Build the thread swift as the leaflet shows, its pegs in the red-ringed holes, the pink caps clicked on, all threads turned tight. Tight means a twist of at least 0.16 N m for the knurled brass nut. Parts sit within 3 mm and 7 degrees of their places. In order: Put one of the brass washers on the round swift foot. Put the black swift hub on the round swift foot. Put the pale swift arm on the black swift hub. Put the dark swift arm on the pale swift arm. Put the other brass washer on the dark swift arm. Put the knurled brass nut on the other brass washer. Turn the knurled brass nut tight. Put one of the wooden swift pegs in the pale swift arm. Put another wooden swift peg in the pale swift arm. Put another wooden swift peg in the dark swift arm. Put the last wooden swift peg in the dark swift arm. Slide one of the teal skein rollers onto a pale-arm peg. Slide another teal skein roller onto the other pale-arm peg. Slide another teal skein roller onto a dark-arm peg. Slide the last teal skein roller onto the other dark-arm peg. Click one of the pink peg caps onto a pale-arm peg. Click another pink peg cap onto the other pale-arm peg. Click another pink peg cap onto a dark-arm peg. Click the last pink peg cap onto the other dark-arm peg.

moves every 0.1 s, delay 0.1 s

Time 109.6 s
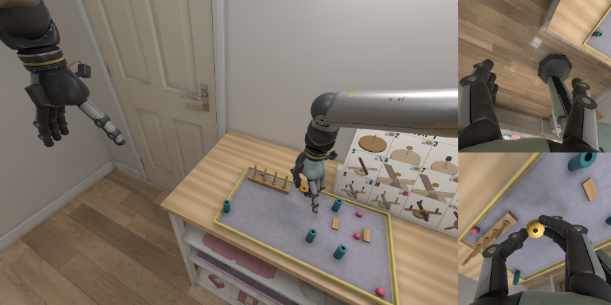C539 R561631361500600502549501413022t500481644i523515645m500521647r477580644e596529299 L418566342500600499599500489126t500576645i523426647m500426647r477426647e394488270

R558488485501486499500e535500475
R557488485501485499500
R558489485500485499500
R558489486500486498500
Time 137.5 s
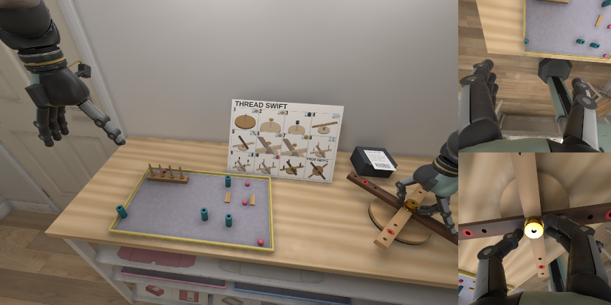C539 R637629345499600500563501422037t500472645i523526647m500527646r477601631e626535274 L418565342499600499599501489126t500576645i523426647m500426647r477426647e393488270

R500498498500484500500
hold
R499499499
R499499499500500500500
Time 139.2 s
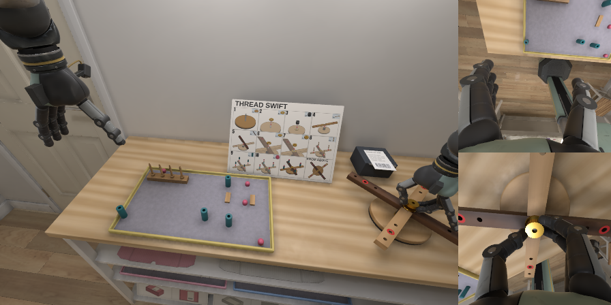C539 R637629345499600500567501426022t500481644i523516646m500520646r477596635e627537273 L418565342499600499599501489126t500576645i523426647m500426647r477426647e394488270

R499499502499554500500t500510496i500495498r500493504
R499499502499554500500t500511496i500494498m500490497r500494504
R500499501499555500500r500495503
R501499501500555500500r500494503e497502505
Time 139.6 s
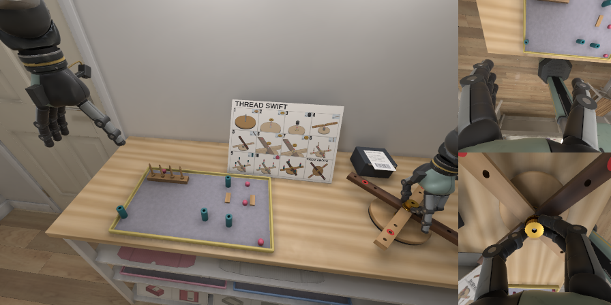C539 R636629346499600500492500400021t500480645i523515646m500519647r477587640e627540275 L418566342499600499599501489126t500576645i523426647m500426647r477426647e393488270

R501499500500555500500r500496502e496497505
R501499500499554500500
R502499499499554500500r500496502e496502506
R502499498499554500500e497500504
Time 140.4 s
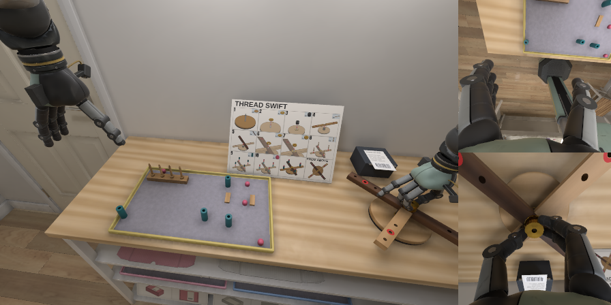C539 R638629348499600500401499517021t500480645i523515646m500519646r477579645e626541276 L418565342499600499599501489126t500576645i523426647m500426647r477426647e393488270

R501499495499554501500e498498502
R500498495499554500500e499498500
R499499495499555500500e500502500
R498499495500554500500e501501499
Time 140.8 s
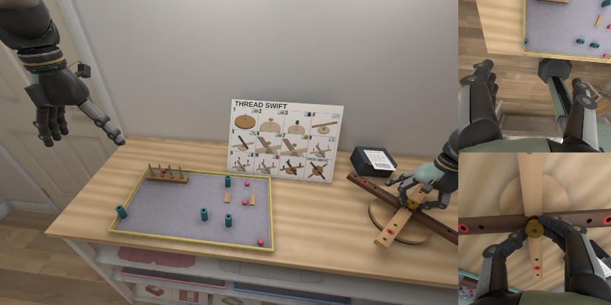C539 R640629347500600500446500584021t500480644i523515646m500519646r477579645e626541276 L418565342499600499599501489126t500576645i523426647m500426647r477426647e393488270

R498499495500553500500e501501499
R497499495500554501500e500500501
R496499496500554501500
R496499496499554500500e501504499
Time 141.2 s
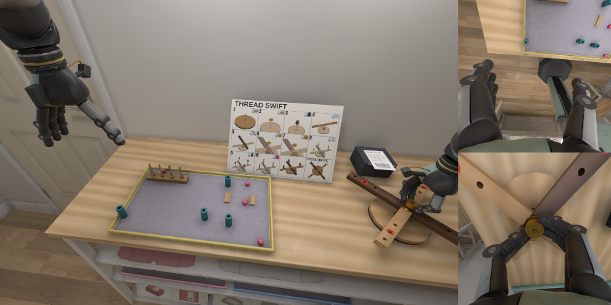C539 R640629346500600500526500597021t500481644i523515646m500519646r477579645e627541274 L418565342499600499599501489126t500576645i523426647m500426647r477426647e393488270

R496499497499552500500e500503500
R496498498500543500500e500501500
R496498498500530500500e499498501
R497499499500516500500e498497502
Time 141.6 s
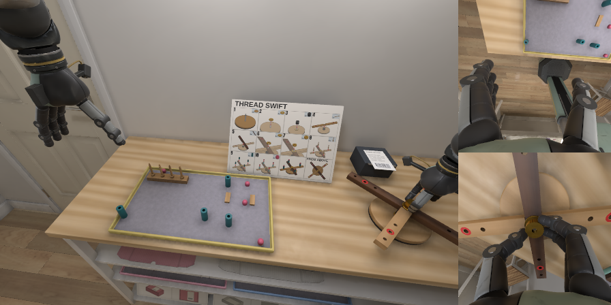C539 R639629344500600500585500553021t500481644i523515646m500519646r477579645e629542273 L418565342499600499599501489126t500576645i523426647m500426647r477426647e393488270

Rt500509497i500496499m500491497r500499500
Rt500507497i500497499m500492497
Rt500509497i500496499m500491497r500499500
Rt500507498i500496499m500492498
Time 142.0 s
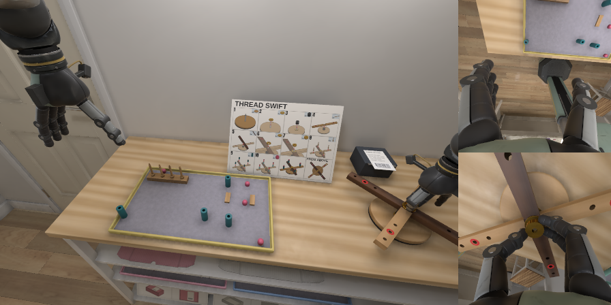C539 R639629344500600500592500540021t500481644i523515646m500520646r477578645e628541273 L418565342499600499599501489126t500576645i523426647m500426647r477426647e393488270

Rt500502499i500499499m500497499
R499499500500497500500t500499500i500501500m500500501
R499499500500487500500m500501500
R500499500500476500500t500499500i500501500
R501499501501463500500t500499500i500501500m500501499
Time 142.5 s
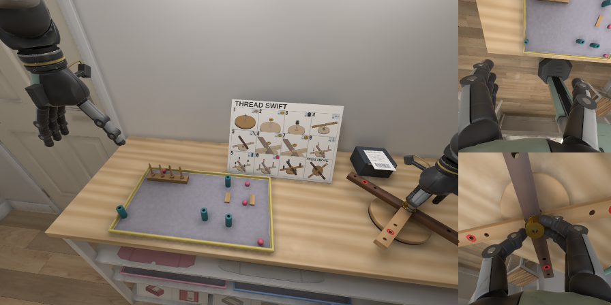C539 R639629344500600500585500552025t500479645i523517646m500522647r477578645e628541273 L418565342499600499599501489126t500576645i523426647m500426647r477426647e393488270

R501498501501453500500t500497500i500503500m500502499
R501498501500448500500t500493500i500509500m500506499r500509496e493492507
R501499502500447500500t500493500m500507500r500516491
R500499501501447500500t500495500m500504500r500516490
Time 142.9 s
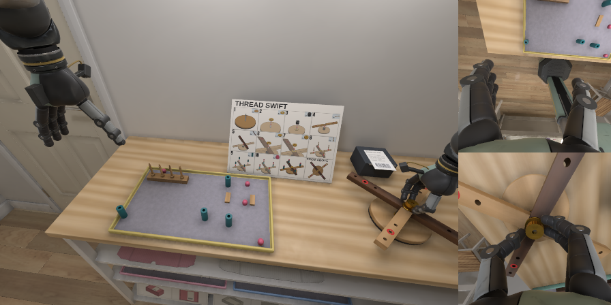C539 R640629346499600500530500595032t500475645i523521646m500525646r477582644e627539274 L418565342499600499599501489126t500576645i523426647m500426647r477426647e393488270

R499499501501448500500m500500501r500513491e494492506
R499499501501447500500r500511492e494495507
R498498502501447499500r500509494
R498499501500448499500m500499500e496502506
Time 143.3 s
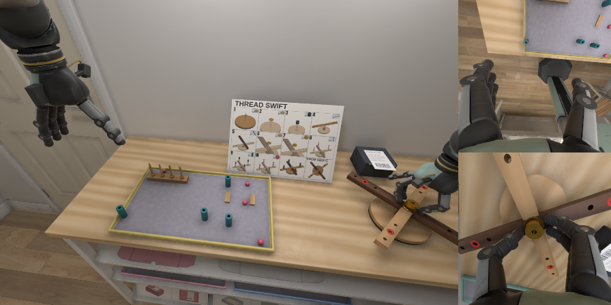C539 R640629347499600500452499588038t500472645i523526646m500527647r477598633e625536276 L418565342499600499599501489126t500576645i523426647m500426647r477426647e393488270

R497499501500448500500i500501500r500502498
R497500500500447500500r500501499e497502505
R496499500501447500500
R496499499501448500500r500504497e499501502
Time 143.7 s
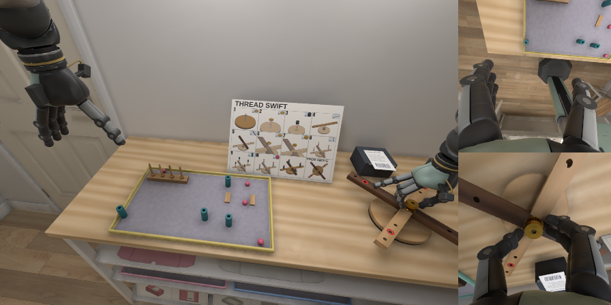C539 R639629347500600500403500526037t500472645i523526646m500526647r477600631e624536277 L418565342499600499599501489126t500576645i523426647m500426647r477426647e393488270

R496498499501447500500r500503497e499502502
R497499497500447500500r500501499e498501503
R497499497500447500500
R497499497501447500500e500499500
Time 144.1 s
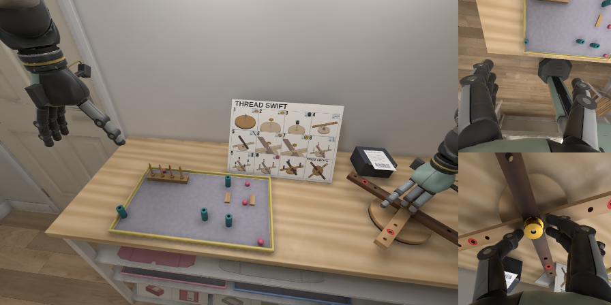C539 R637629347499600500414499448037t500472645i523527646m500526647r477603629e625536277 L418565342499600499599501489126t500576645i523426647m500426647r477426647e393488270

R497499497501448499500e502504499
R498499496501447500500
R499499496501447500500e500501501
R499499496501448500500
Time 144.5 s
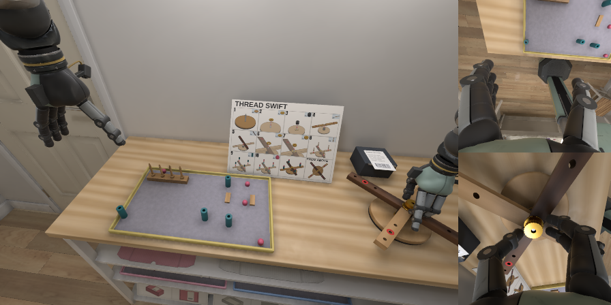C539 R636630346499600500478500402037t500472645i523527646m500526647r477602629e625535275 L418565342499600499599501489126t500576645i523426647m500426647r477426647e393488270

R499499496500448500500e500502500
R500498496501447499500
R501499496501449500500e500501501
R501499497500459500500e499501502
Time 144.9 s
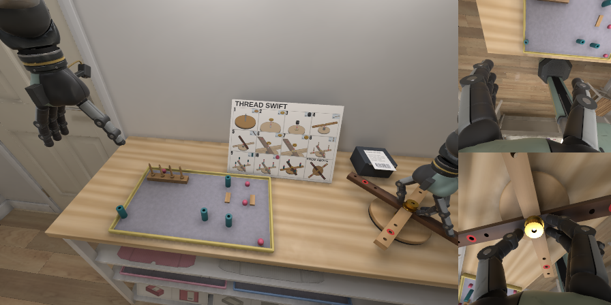C539 R637629345500600500555501417037t500472645i523527646m500526647r477602629e626535274 L418565342499600499599501489126t500576645i523426647m500426647r477426647e393488270

R501500497500471500500
R500499499500484500500
R499498499
hold
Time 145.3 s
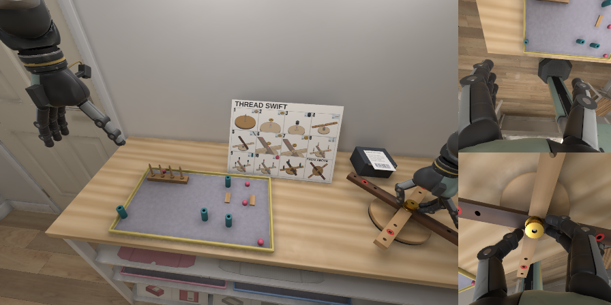C539 R637630345499600500582500443037t500472645i523527646m500526647r477602629e626535274 L418566342499600499599501489126t500576645i523426647m500426647r477426647e393488270

hold
R500499498501496500500t500501500i500499500m500498499
R500499498501492500500t500505500i500496500m500494499
R500499499500492500500t500508500i500492500m500491500
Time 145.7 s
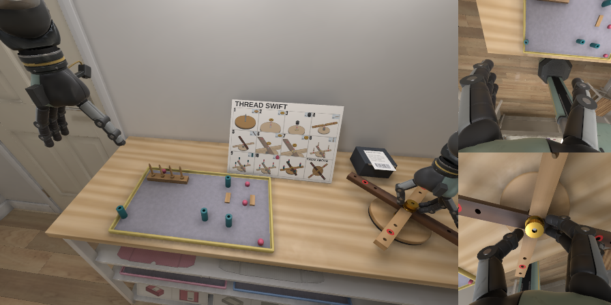C539 R637630344499600500584501446036t500472645i523526646m500526646r477602629e627535273 L418566342499600499599501489126t500576645i523426647m500426647r477426647e393488270

R499499499500493500500t500510500i500490500m500491500
Rt500503499i500498500m500499500r500499501
R499499499500501500500t500505498i500497499m500496498r500496503
R499499500500511500500t500507497i500497498m500494497r500494505
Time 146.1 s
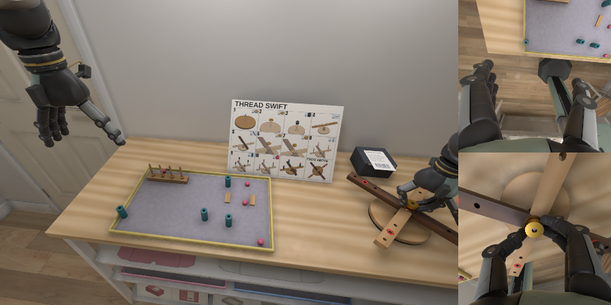C539 R637630344499600500588501453024t500479645i523519646m500520647r477602630e627534273 L418566342499600499599501489126t500576645i523426647m500426647r477426647e393488270

R498499500500522500500r500494505
R498499500500535500500t500508498i500495499m500491498r500494505
R498498501500546500500t500508498r500494505
R498498502499551500500t500509497i500496499r500493505
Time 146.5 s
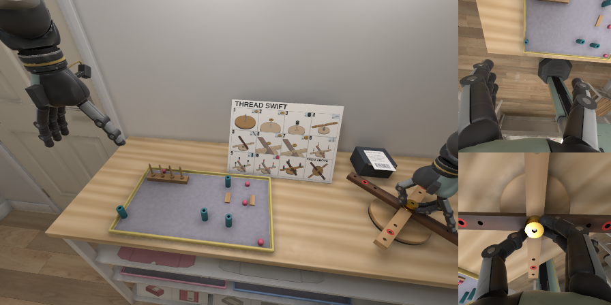C539 R637630345499600500562501421022t500480644i523516645m500520646r477595635e627536273 L418566342499600499599501489126t500576645i523426647m500426647r477426647e393488270

R499499502499551500500m500491497r500494504
R499499502500551500500t500510497i500495499m500489497
R500499501500551500500r500496502
R501499501499550500500r500496502e496504506
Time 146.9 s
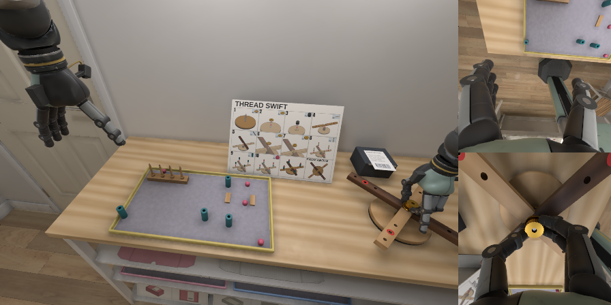C539 R636630346499600501488500401021t500480644i523515645m500519646r477588640e627540274 L418566342499600499599501489126t500576645i523426647m500426647r477426647e393488270

R501499501499551500500i500496499m500490497r500496502e495499506
R501499500499551500500r500495503
R502499499499551500500e497501504
R502499499500551500500
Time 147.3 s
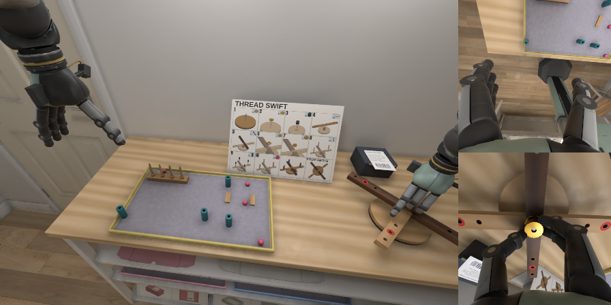C539 R637630347499600500422499437021t500480644i523515645m500519646r477584643e626541276 L418565342499600499599501489126t500576645i523426647m500426647r477426647e393488270

R502499498500551500500e498502504
R502499497499551500500e497499503
R502499497499550500500
R501499496499551500500e498501503
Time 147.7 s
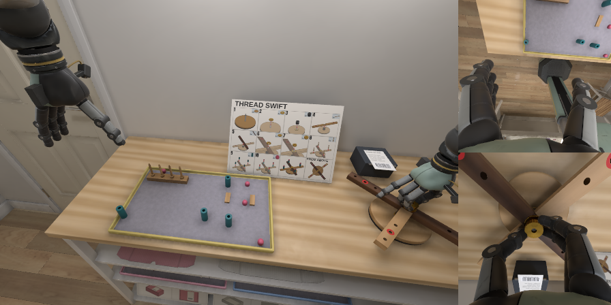C539 R638629348500600500400500510021t500480644i523515645m500519647r477581644e626541276 L418565342499600499599501489126t500576645i523426647m500426647r477426647e393488270

R501499496499552500500e498499502
R500499495500550500500e500502501
R500499495500550501500e500502501
R499499495500551501500e499499502
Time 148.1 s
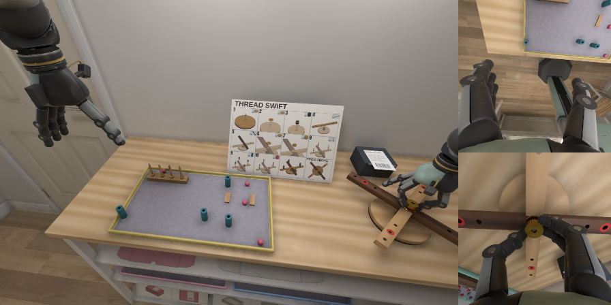C539 R640630347500600501436500577021t500480644i523515645m500519647r477581644e626541276 L418565342499600499599501489126t500576645i523426647m500426647r477426647e393488270

R498499495499551500500e499499501
R498499495499551500500e500501500
R497499495500549500500e500499500
R497499496500540500500e500500500
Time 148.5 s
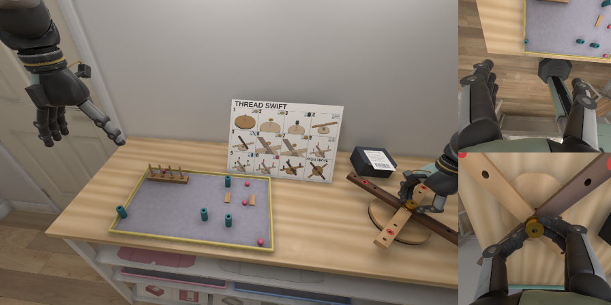C539 R640630346500600500508500600021t500481644i523515645m500519647r477581644e627541275 L418565342499600499599501489126t500576645i523426647m500426647r477426647e393488270

R497499497500529501500e500503501
R498499498500516501500t500508497i500498499
Rt500509497m500487496
hold
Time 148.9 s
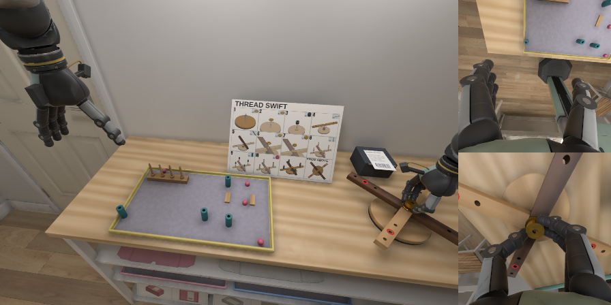C539 R640630345499600500542500591022t500481644i523513645m500521647r477581644e628541274 L418565342499600499599501489126t500576645i523426647m500426647r477426647e393488270

hold
R499499499500503500500t500515494i500494497m500482494r500501499
R498499499500507500500t500518492i500492496m500480492
R498498499500512500500t500519492i500491496m500478492r500500499
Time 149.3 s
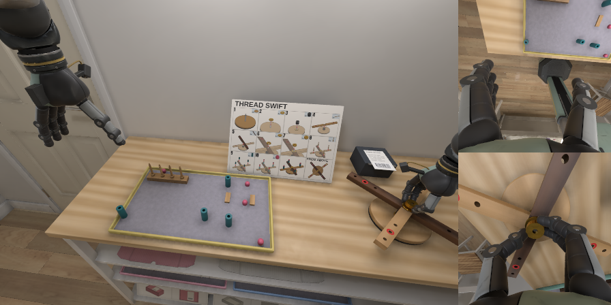C539 R640630345499600500545500589022t500481644i523513644m500521647r477581644e628541274 L418565342499600499599501489126t500576645i523426647m500426647r477426647e393488270

R498498499500516500500t500519492r500498501e497497504
R498498498500519500500r500497501
R498498498500521500500
R498498498500519500500e498500504
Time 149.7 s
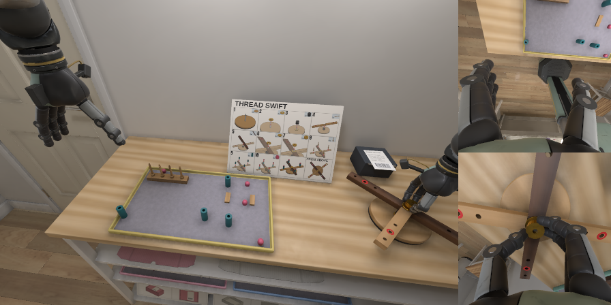C539 R639630345499600500565500576021t500481644i523512644m500520647r477580644e628541273 L418565342499600499599501489126t500576645i523426647m500426647r477426647e393488270

R499499498500516500500
R500498498500509500500i500495498r500499501
hold
R500499498500501500500
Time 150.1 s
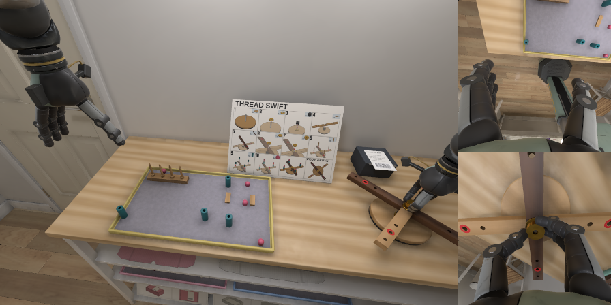C539 R639630345499600500577501563022t500481644i523510644m500521647r477579645e628541273 L418565342499600499599501489126t500576645i523426647m500426647r477426647e393488270

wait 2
Rt500514495i500497499m500482494
Rt500505498i500499499m500494498
Rt500499500i500501500m500501500
hold
Rt500499500i500501500
Rt500499500i500502500m500500499
Rt500497500i500504500m500502500
Rt500493500i500513501m500506500r500508496
Rt500489500i500520502m500508500r500514492
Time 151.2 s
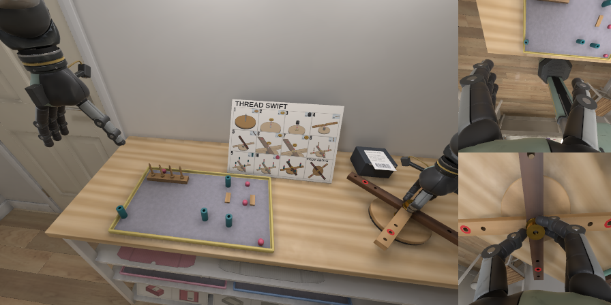C539 R639630345499600500578501563027t500479644i523511644m500524647r477578646e628541273 L418565342499600499599500489126t500576645i523426647m500426647r477426647e393488270

Rt500492500i500521502m500505499r500518489
Ri500511501m500501499r500516489
Ri500502501r500512491
R499497499m500499500r500508494
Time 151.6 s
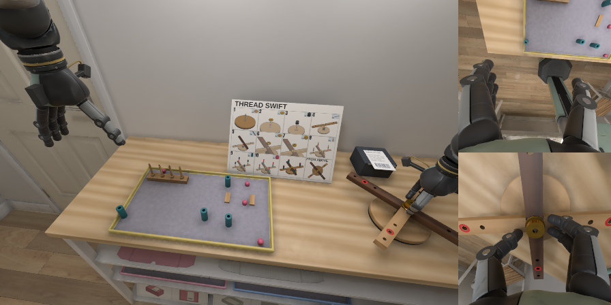C539 R639630345499600500578501562042t500470645i523531646m500530647r477594636e628541273 L418565342499600499599501489126t500576645i523426647m500426647r477426647e393488270

R498486499
R495476500500498500500e495485502
R485475501500493500500i500499500r500501499e493480503
R473479502500488499500
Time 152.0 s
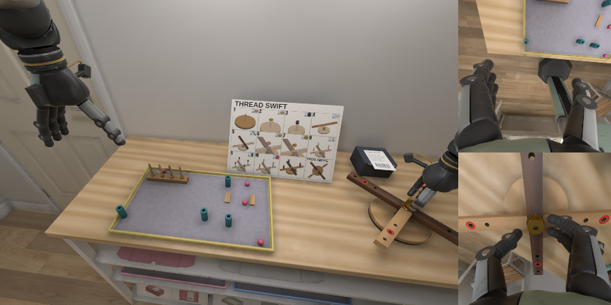C539 R638625345499600500577501564042t500470645i523529647m500529646r477602630e628538273 L418565342499600499599501489126t500576645i523426647m500426647r477426647e393488270

R462488504500483499500
R454495505500479500500
R446499506500475500500
R442500507500473500500e484488516
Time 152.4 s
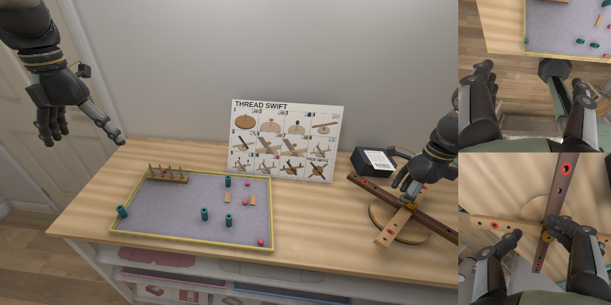C539 R623619347500600500559500581042t500469644i523529647m500529647r477602629e626533274 L418565342499600499599501489126t500576645i523426647m500426647r477426647e393488270

R439500507500472501500e478483520
R439498507500472501500e477487521
R441499506500473500500e476493522
R444499506500474500500e475495522
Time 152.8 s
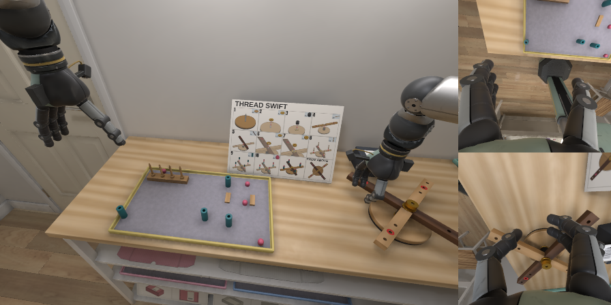C539 R597619350500600500521500598042t500469644i523529647m500529647r477602629e618528281 L418566342499600499599501489126t500576645i523426647m500426647r477426647e394488270

R452499506500477501500e477497520
R462499505500482501500e480497516
R474500502501488501500e485497511
R485499501501493500500e490499507
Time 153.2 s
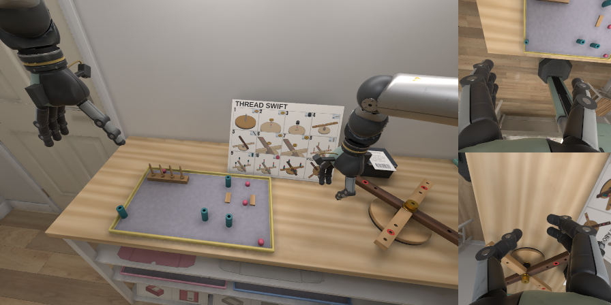C539 R575619353500600500486500599042t500469644i523529647m500529647r477602629e608525289 L418565342499600499599500489126t500576645i523426647m500426647r477426647e394488270

R493499500500496500500
hold
hold
hold
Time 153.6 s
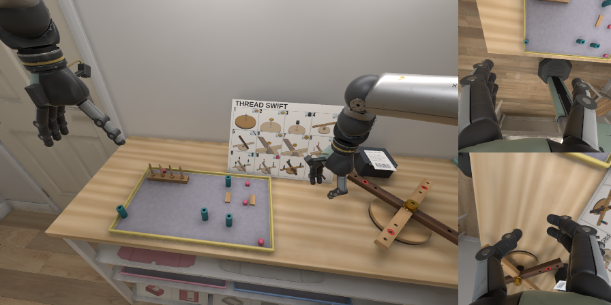C539 R571619354500600500478500598042t500469644i523529647m500529647r477602629e606525291 L418565342499600499599500489126t500576645i523426647m500426647r477426647e394488270

hold
hold
R501499499
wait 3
Rt500498501i500504501m500502501
Rt500487504i500517502m500513503
Rt500475504i500543500m500529503
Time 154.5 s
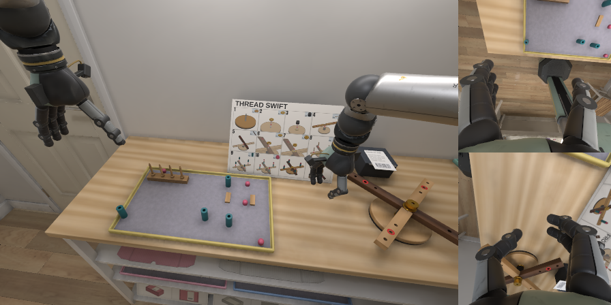C539 R571619354500600500478500598042t500469645i523529647m500529647r477602629e606525291 L418565342499600499599500489126t500576645i523426647m500426647r477426647e394488270

Rt500463501i500563487m500538500
Rt500466498i500557481m500533497
Ri500530486m500521496
Ri500513491
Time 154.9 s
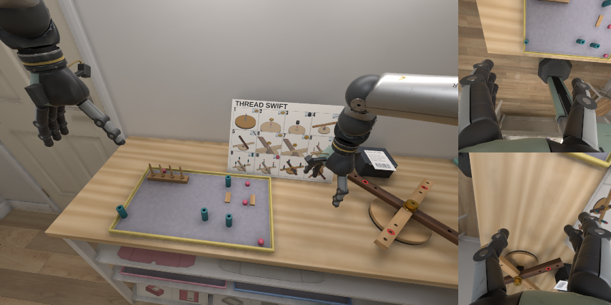C539 R571619354500600500479500598108t500439648i523587641m500564649r477602629e606525291 L418565342499600499599500489126t500576645i523426647m500426647r477426647e394488270

Rt500491497i500507494
Rt500495499i500506495
Rt500497499 B501502504
B505510516
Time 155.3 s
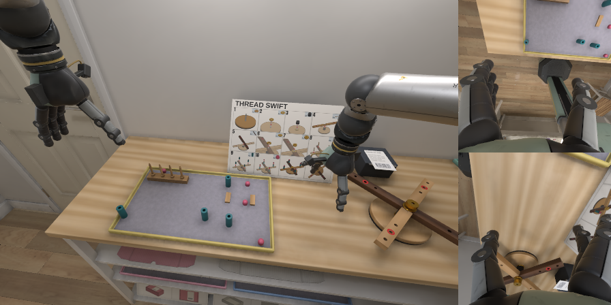C539 R571619354500600500478500598126t500425645i523601630m500574646r477602629e606525291 L418565342499600499599500489126t500576645i523426647m500426647r477426647e394488270

B511521533
B515531548
R493499502500500499500 B518537558
B520541564
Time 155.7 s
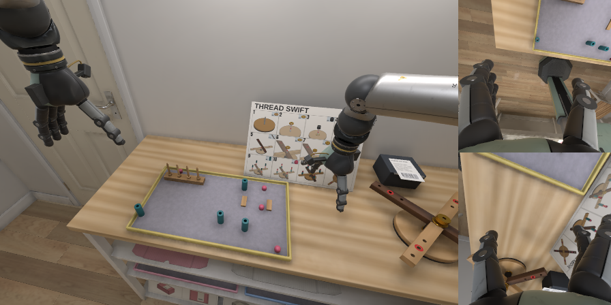C539 R570619354499600500478500598126t500425645i523602629m500574646r477602629e603525292 L417565343499600499599501489126t500576645i523426647m500426647r477426647e391488271

B520541564
B517537558
R503498496 B514531550
B510522536
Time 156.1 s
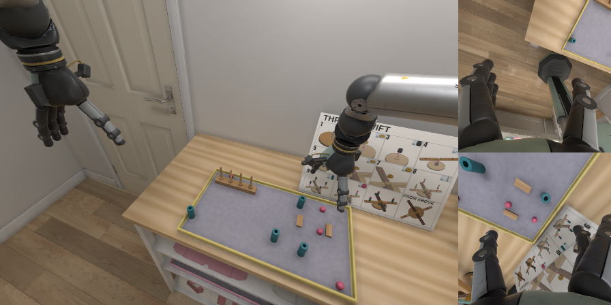C539 R572619353500600500479500598126t500425645i523602629m500574646r477602629e607525289 L418566342500600499599500489126t500576645i523426647m500426647r477426647e394488268

B506511519
hold
R505501498
hold
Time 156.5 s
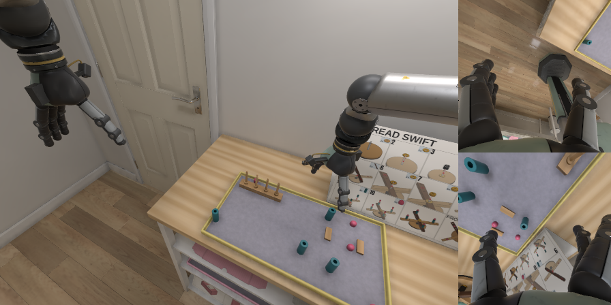C539 R572619353500600500479500598126t500425645i523602629m500574646r477602629e608525290 L419565342500600499599500489126t500576645i523426647m500426647r477426647e395488269

hold
hold
hold
hold
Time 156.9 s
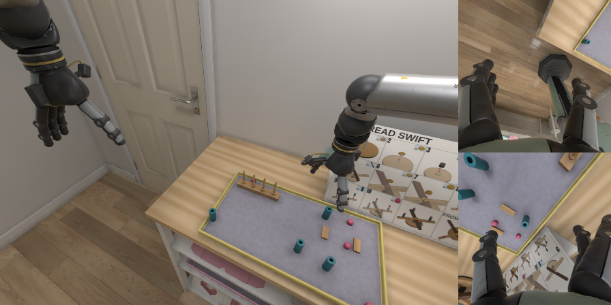C539 R571619354500600500479500598126t500425645i523602629m500574646r477602629e606525291 L418565342499600499599501489126t500576645i523426647m500426647r477426647e394488270

hold
R499499499m500499500
R488500505t500503500m500496500
R475501512t500507500m500492500
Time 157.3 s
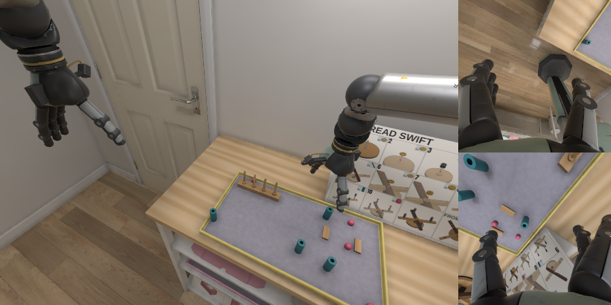C539 R571619354500600500479500598126t500425645i523602629m500574646r477602629e606525291 L418565342499600499599500489126t500576645i523426647m500426647r477426647e393488270

R460501519t500510500m500490500
R450501523t500511500m500489500
R451501522t500510500m500489500e452504524
R457501519t500508500m500489500
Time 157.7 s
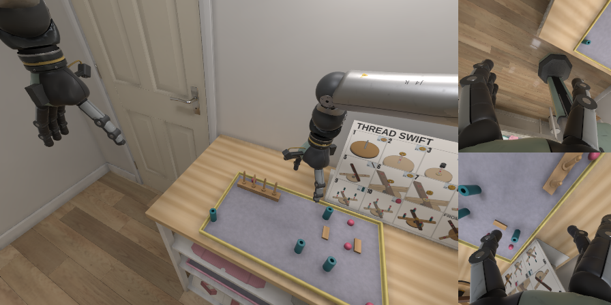C539 R555620362500600500479500598111t500434646i523602629m500563647r477602629e592527300 L418565342499600499599501489126t500576645i523426647m500426647r477426647e394488270

R468501514t500506499m500489500
R479503509t500506499m500489500
R489507504t500506499m500488500
R497510501t500508500m500488500
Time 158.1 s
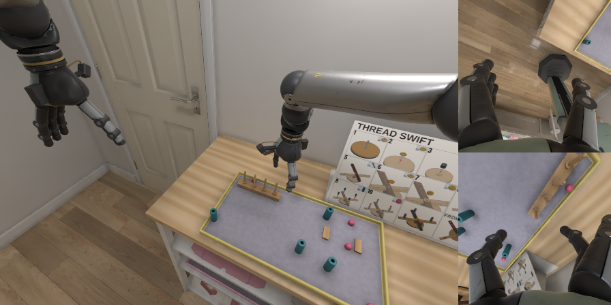C539 R540621369500600500479500598090t500442645i523602629m500550647r477602629e577529306 L418565342500600499599500489126t500576645i523426647m500426647r477426647e394488270

R500507499t500508500m500488500
R501502499t500509500m500488500
Rt500509500m500488500
Rt500509500m500488500
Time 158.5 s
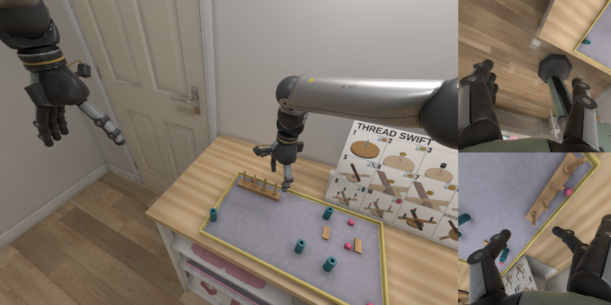C539 R538624369500600500479500598069t500450645i523602629m500536647r477602629e576531307 L418565342499600499599500489126t500576645i523426647m500426647r477426647e394488270

Rt500509500m500488500
Rt500509500m500489500
Rt500510500m500495500
Rt500511500m500496500
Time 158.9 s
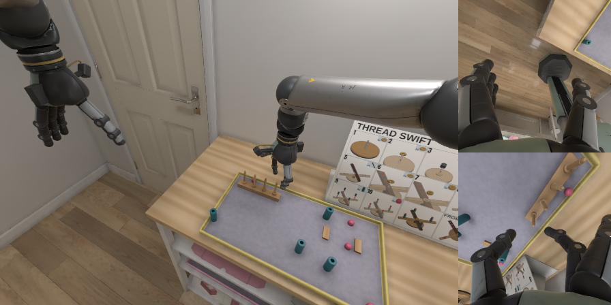C539 R539624369500600500479500598046t500459645i523602629m500523647r477602629e576531307 L418565342500600499599500489126t500576645i523426647m500426647r477426647e394488270

Rt500512500m500498500
Rt500512500
hold
Rt500505498i500499501m500491497r500499501
